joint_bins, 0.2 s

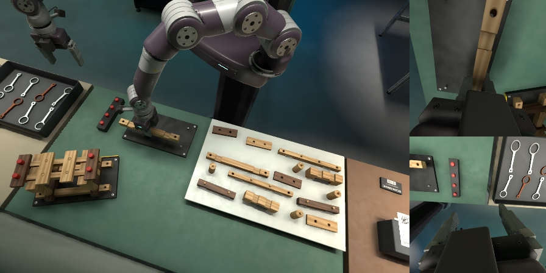R joints 25 51 -4 83 0 50 -64, 511 -397 224, 0 0 -100, 64 -77 0, 94. L joints -31 56 27 70 1 27 146, 449 -47 40, 1 -1 -100, 90 43 0, 24. Torso joints 880. Base. Camera 650 388 819, -38 -28 -88, -67 74 5

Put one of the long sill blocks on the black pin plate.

128 128 128 128 128 128 128 255 129 127 130 130 128 125 126 37 128 128 128 128
